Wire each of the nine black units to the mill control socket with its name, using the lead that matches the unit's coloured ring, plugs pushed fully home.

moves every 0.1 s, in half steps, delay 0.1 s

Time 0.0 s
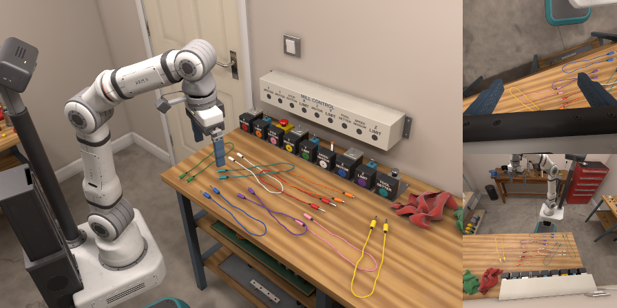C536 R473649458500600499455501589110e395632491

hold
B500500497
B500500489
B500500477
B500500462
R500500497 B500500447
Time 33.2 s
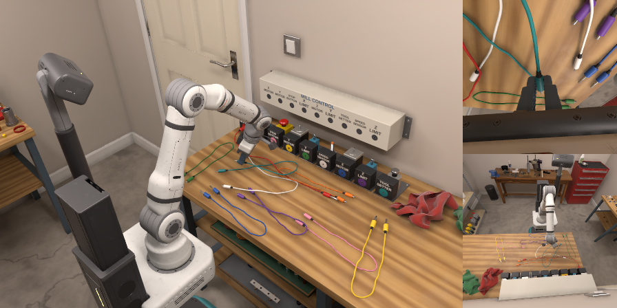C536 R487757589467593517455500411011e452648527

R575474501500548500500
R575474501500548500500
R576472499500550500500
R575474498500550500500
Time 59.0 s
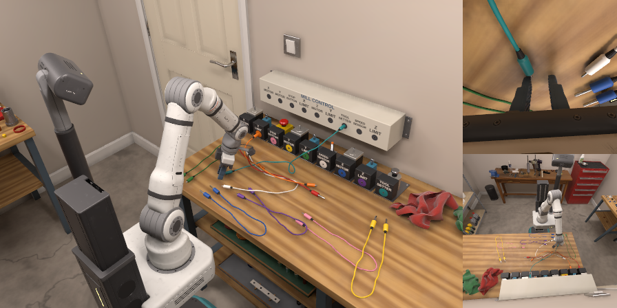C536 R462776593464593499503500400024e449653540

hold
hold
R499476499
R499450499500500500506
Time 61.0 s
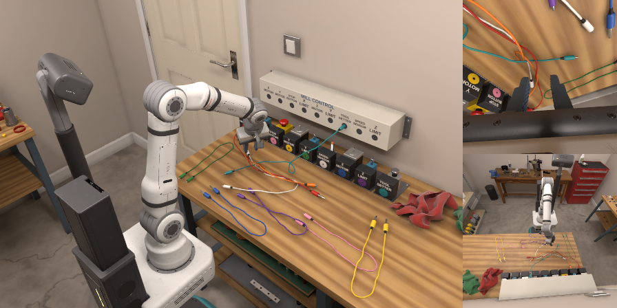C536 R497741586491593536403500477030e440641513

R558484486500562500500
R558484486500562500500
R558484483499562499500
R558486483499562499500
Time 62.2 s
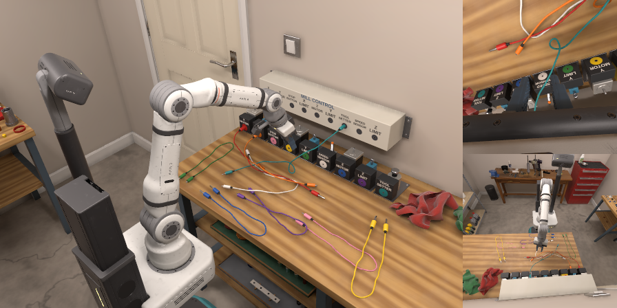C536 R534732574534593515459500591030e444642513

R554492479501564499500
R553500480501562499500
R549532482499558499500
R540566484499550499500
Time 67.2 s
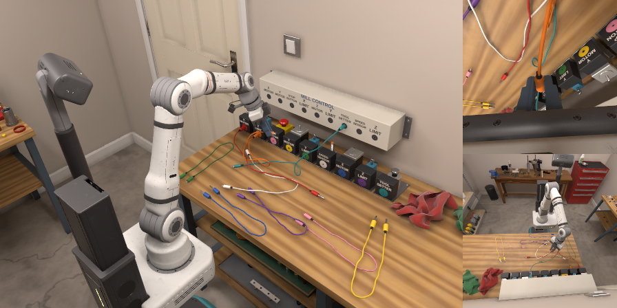C536 R516730597539592497508500600012e442645527

R557480554500450494500
R557488554500448494500
R554490554502448496500
R554492554503448494500
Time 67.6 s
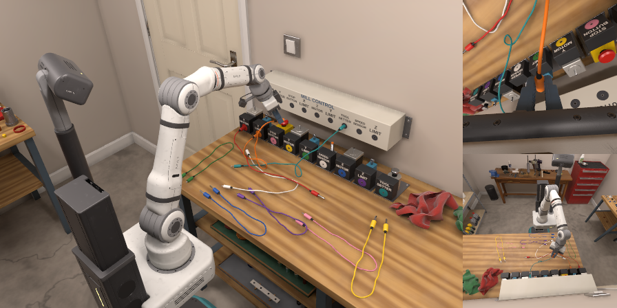C536 R528724608540591511472501596012e448648530

R552492555504448496500
R549496552504450496500
R544518544503462497500
R536540535501478499500
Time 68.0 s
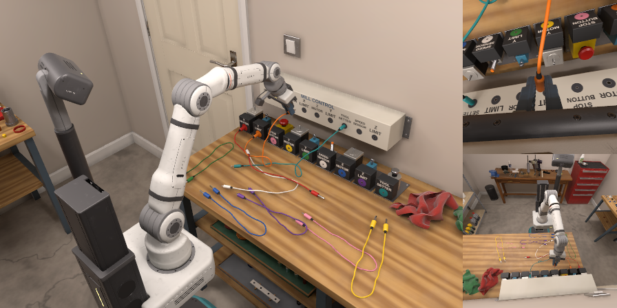C536 R539723620535590527439500579012e456653535

R529540531501490499500
R523528522
R514512512
hold
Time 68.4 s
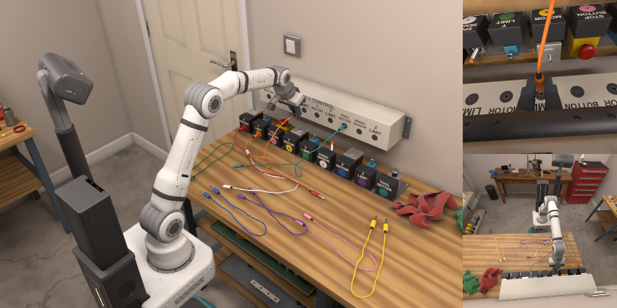C536 R546731626533589532431500572012e463659541

hold
hold
R504498504
R508498509499500501500
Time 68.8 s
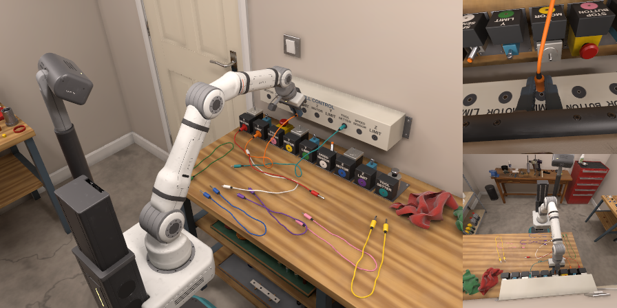C536 R546731627533589532431500572012e464660542

R510500510
R510500510
R508498509
R508498509
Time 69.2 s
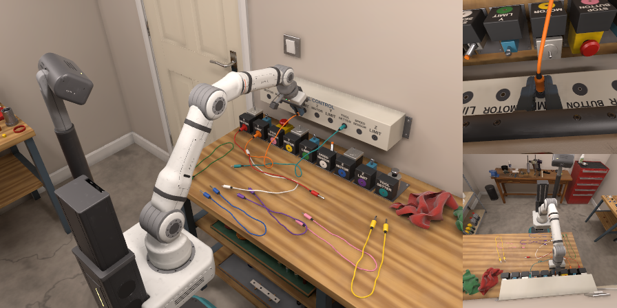C536 R548731629532589531431500572012e466662544

hold
hold
R504498504
hold
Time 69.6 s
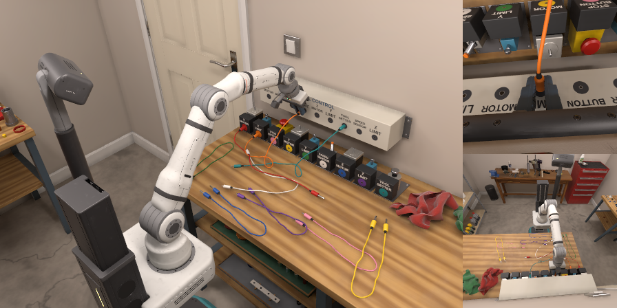C536 R549731629532590530431500572012e467663545

hold
R507498507
R512498513
R515500516
R515500516
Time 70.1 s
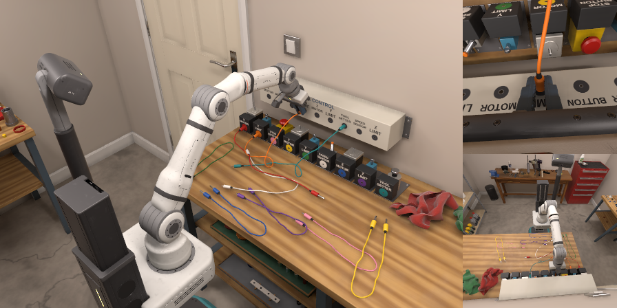C536 R550731630532590530431500572012e468664546

hold
hold
hold
R515500516
hold
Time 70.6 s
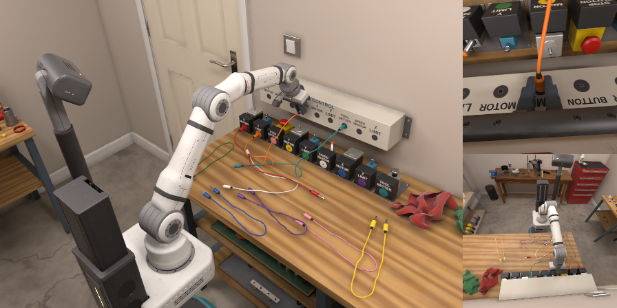C536 R550731630531590530431500572012e468665546

R516500517
hold
hold
R511500512
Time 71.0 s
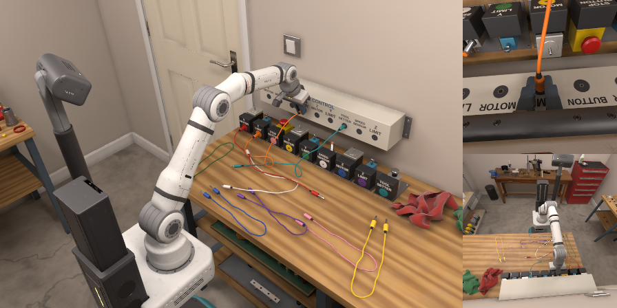C536 R550731630531591529431500572012e469666547

R507500507
R501500501
R497498497
R496498496
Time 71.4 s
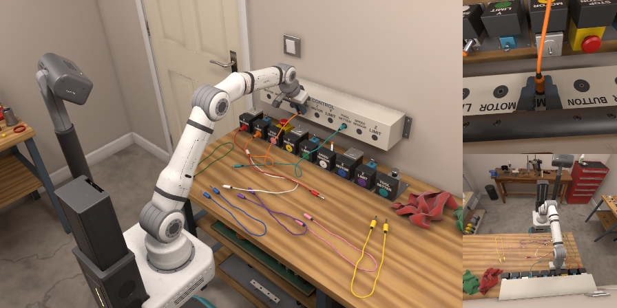C536 R550731630532590531431500572012e468664546

hold
hold
R496498496499500501518
hold
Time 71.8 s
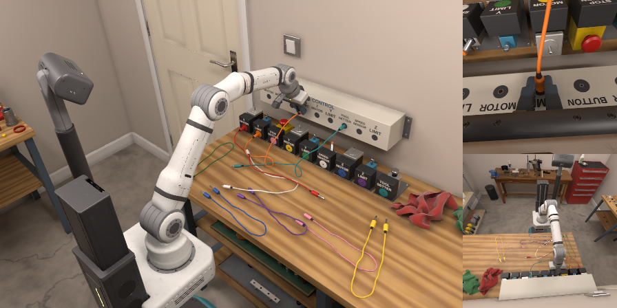C536 R550731630533589531431500572012e467663545

hold
hold
hold
hold
hold
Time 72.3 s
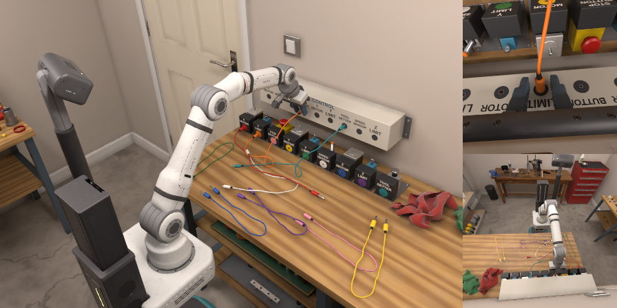C536 R549731630532589531431500572030e467663545

hold
R486482488
R471464472
R449458452
R437468436500502500500
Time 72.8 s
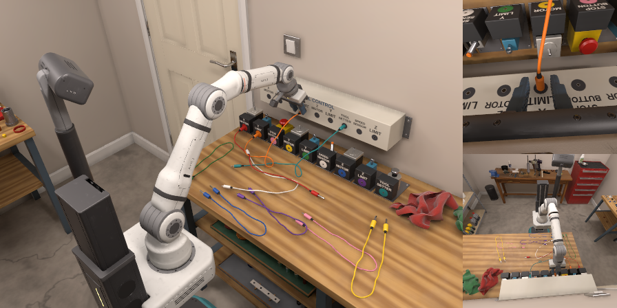C536 R547728627532589531431500572030e464660542

R441482418500516500500
R457494405499530501500
R488502406497546503500
R517504413497560503500
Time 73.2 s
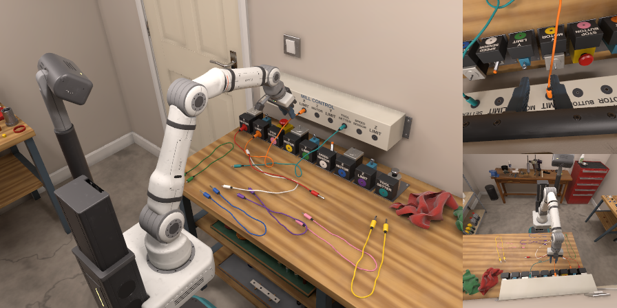C536 R535723611536589527439500579030e452648529

R532504417497566503500
R533504419498566504500
R532504417498566504500
R529508417498566504500
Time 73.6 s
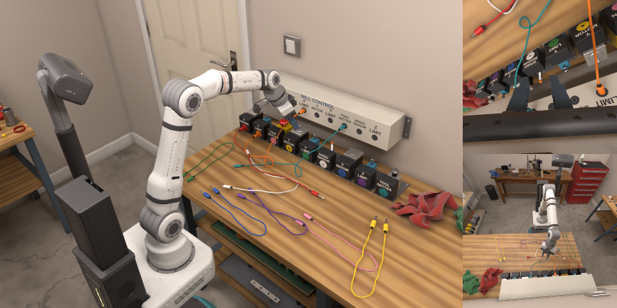C536 R540724592542591509480500598030e450647525

R528510419500566503500
R528512419500566503500
R526516420500566503500
R526522423500566503500
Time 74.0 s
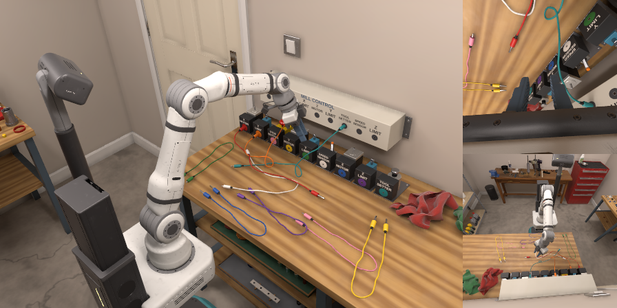C536 R546726575538592489529499596030e454648524

R525544427501562501500
R522572436501554501500
R514594457500536500500
R506606478500520500500
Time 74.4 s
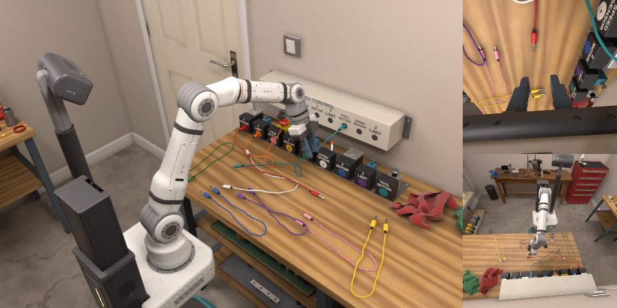C536 R551736559528593475568499573030e462651524

R502610490
R500604497
R500580500
R500554503
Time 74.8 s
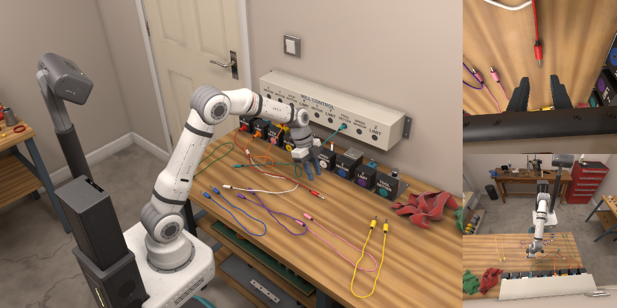C536 R552759556525593472574500567030e470656528

R500526500
hold
hold
hold
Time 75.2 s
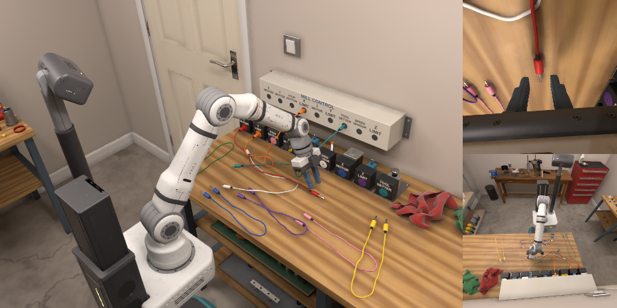C536 R552766556526593473574499567030e472659530

R500514500
R500528500500502500500
R501536499
R500534500
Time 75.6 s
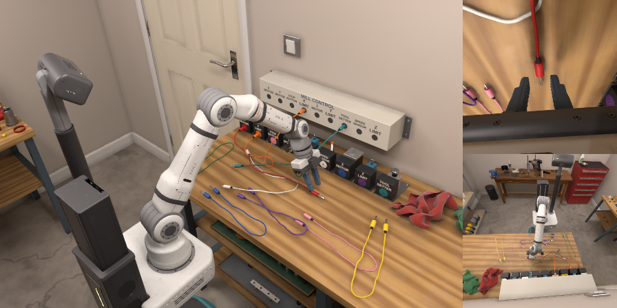C536 R552769556525593472574500567030e474660531

R499530499
R499524499
R499514499
hold
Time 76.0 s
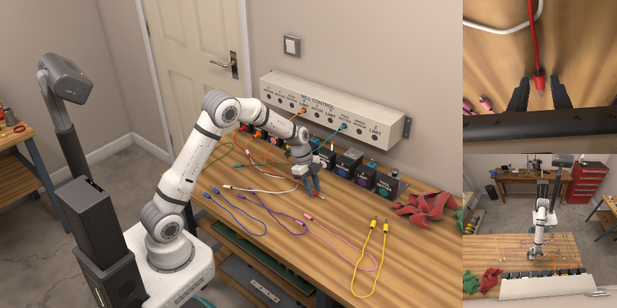C536 R552776556525593472575499567030e476662532

hold
R500498500500500500470
hold
hold
R500500500
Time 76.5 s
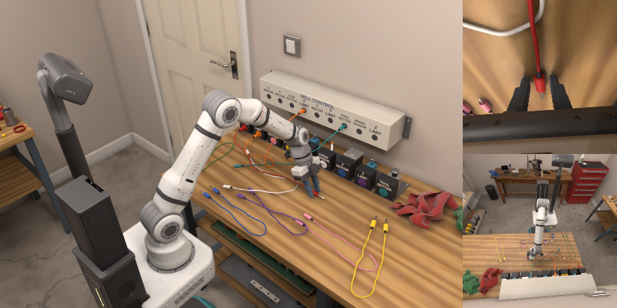C536 R552776556525593472575499567024e476663532

hold
hold
hold
hold
R483482505
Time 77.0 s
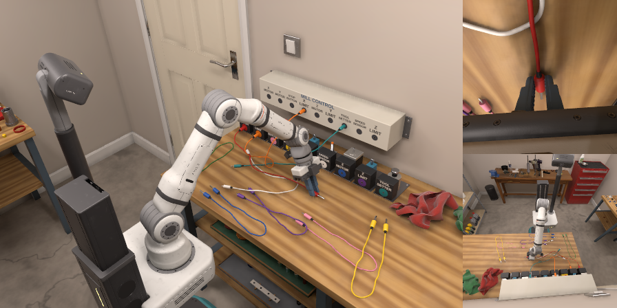C536 R552776556525593472575499567014e476663533

R463464510
R446444515
R434434518
R430428519
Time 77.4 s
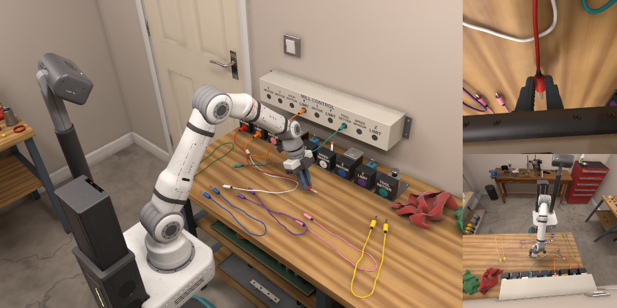C536 R544768558526593473575499567014e470658531

R429428521
R430430522
R430432525
R428438532
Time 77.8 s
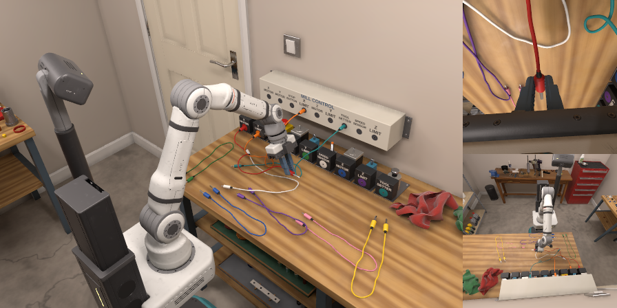C536 R528752563526593473575499567014e456649527

R428444543
R429452553
R432460562
R434466567
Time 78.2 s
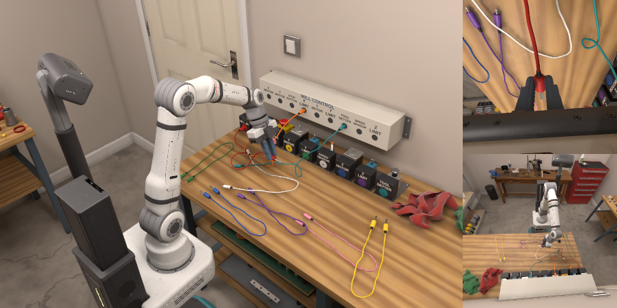C536 R513741573526593472575499567014e445645524

R434470570
R434472570
R434470570
R436470572
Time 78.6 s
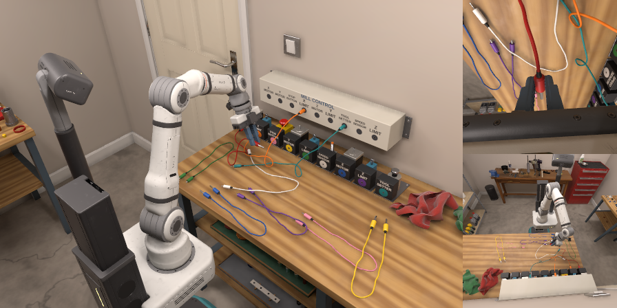C536 R499734588526593472575499567014e441645528

R436470572
R436472572
R436472572
R434472573
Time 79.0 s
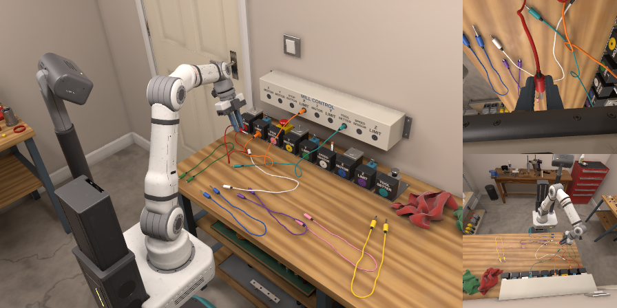C536 R485728604526593472575499566014e437647535

R434470573
R439472575499494501500
R450474575500486500500
R480480574500470500500
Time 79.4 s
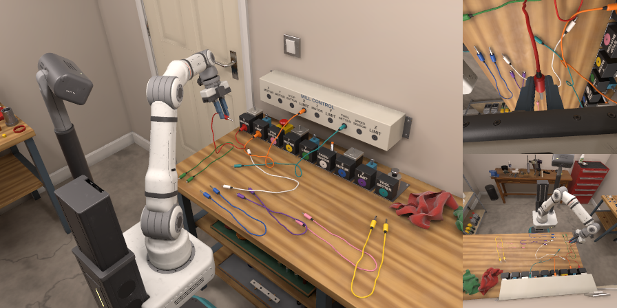C536 R471722620526593473573500569014e434652545

R510486565500454500500
R535496552501444501500
R547502541501442501500
R551504534500442500500
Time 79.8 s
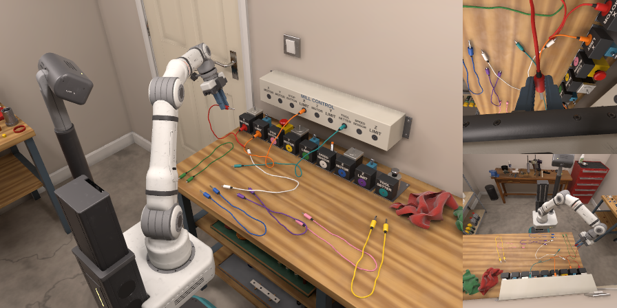C536 R474719633533593483545500589014e434656552

R551506534500442500500
R551506534500442500500
R551504534503444500500
R551504534501444501500
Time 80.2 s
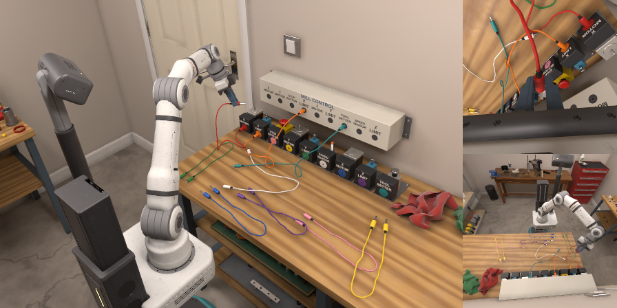C536 R485721640537593498504501600014e437656552

R549504534500442500500
R549504534500442500500
R547504532500442500500
R547504532500442500500
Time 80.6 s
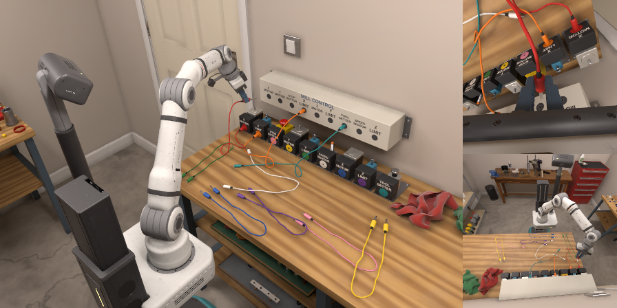C536 R496722647535593513463501593014e442658552

R546508534500444500500
R540528531501458501500
R533546526503474500500
R528544526501488499500
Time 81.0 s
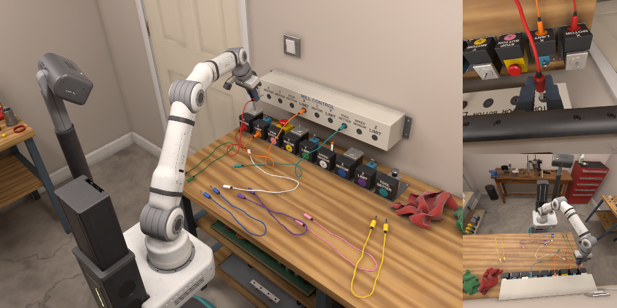C536 R505726654527593525433500574014e449662555

R523528522
R515512513
hold
hold
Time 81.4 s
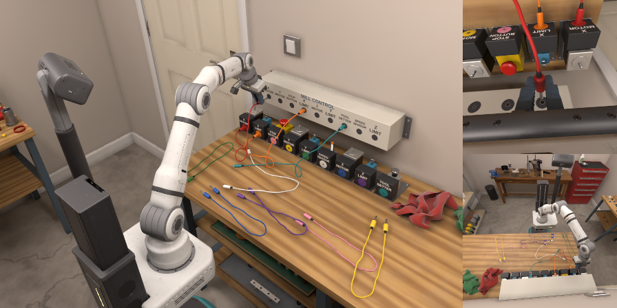C536 R509731658527593526431500572014e452667559

hold
hold
R503498506
R507498510
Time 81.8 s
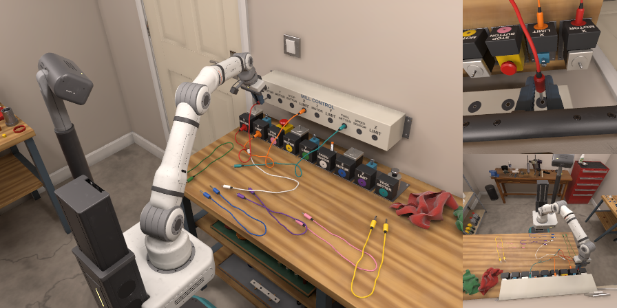C536 R509731658527593526431500572014e452667559

R511500512
R511500509
R510498507
R508500509
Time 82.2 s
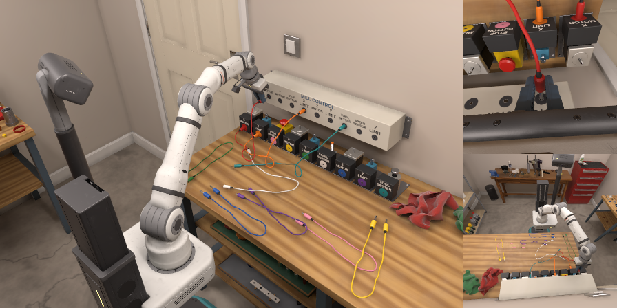C536 R511731660527593526431500572014e454669562

hold
R501500501
hold
hold
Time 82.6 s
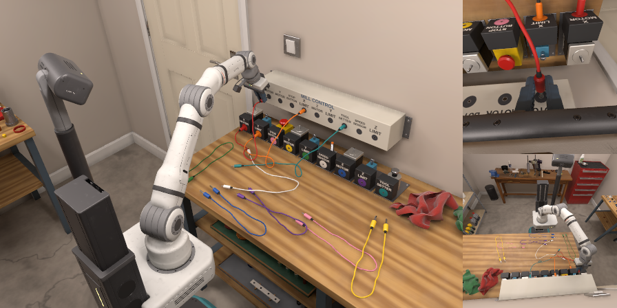C536 R512731661527593526431500572014e454671563

R507500507
R515500516
R519502520
R521502522
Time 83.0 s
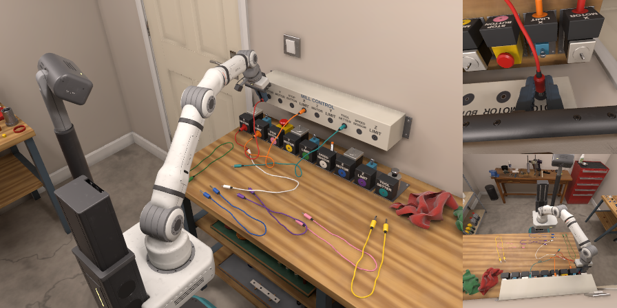C536 R514731663527593525431500572014e456673564

R522502523
R523502525
R515502516
hold
